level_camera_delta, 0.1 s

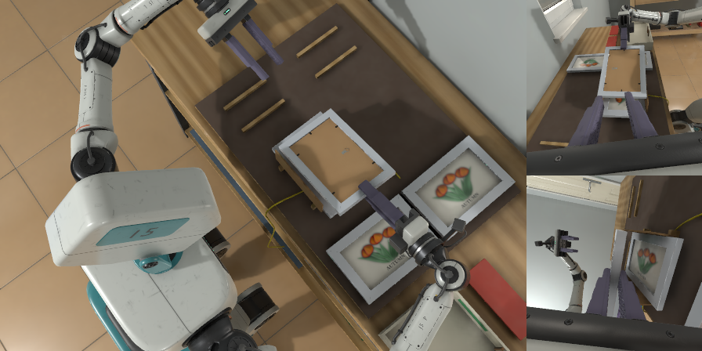R 165 1191 335, -60 22 77, 14 98 -18, 15. L -44 1097 595, 63 53 -57, -67 -1 -74, 38. Base. Camera 2160, -5 95 30, 100 5 0

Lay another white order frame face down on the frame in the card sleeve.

R502506502502499502486 L500500500500500500500 B500500500
